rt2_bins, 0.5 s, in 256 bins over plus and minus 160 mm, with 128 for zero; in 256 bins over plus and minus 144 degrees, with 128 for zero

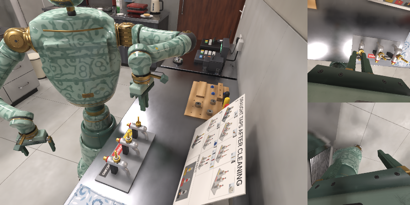R 327 -250 822, 0 0 -100, 0 -100 0, 110. L 431 251 1101, 4 6 -100, 78 -62 -1, 15. Base. Camera 987 142 1561, -76 20 -61, 24 97 2

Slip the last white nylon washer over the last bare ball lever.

0 128 128 128 128 128 128 0 135 116 117 128 128 126 229 128 128 128
